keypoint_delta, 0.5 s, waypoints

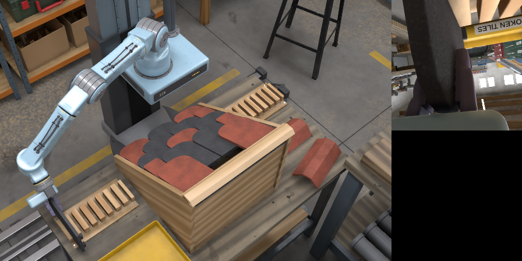R -455 1634 849, 45 70 -55, 78 0 63, 20. Base. Camera 1723, 1 81 59, 100 -2 0

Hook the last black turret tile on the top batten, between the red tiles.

R498500498517501515486501490 B500500500
